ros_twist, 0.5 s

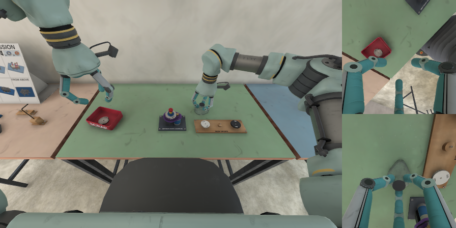R 531 -155 41, 0 0 -100, -87 49 0, 23, tips 0 -19 146, 17 10 147, -17 9 147. L 384 233 219, -1 0 -100, -37 -93 1, 59, tips 0 38 139, 32 -19 139, -33 -19 139. Base. Head 0 48. Camera 104 1 454, 66 1 -75, 1 -100 0

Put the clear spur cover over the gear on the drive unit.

right_twist: {linear: {x: 0.000, y: 0.001, z: 0.036}, angular: {x: 0.00, y: 0.00, z: 0.00}}
right_gripper: {position: 0.007}
right_thumb: {thumb_x: 0.000, thumb_y: 0.015, thumb_z: -0.007}
right_index: {index_x: -0.014, index_y: -0.008, index_z: -0.011}
right_middle: {middle_x: 0.014, middle_y: -0.009, middle_z: -0.010}
left_twist: {linear: {x: 0.000, y: 0.000, z: 0.000}, angular: {x: 0.00, y: 0.00, z: 0.00}}
left_gripper: {position: 0.059}
left_thumb: {thumb_x: 0.000, thumb_y: 0.000, thumb_z: 0.000}
left_index: {index_x: 0.000, index_y: 0.000, index_z: 0.000}
left_middle: {middle_x: 0.000, middle_y: 0.000, middle_z: 0.000}
cmd_vel: {linear: {x: 0.000, y: 0.000}, angular: {z: 0.000}}
head: {pan: 0.00, tilt: 0.00}
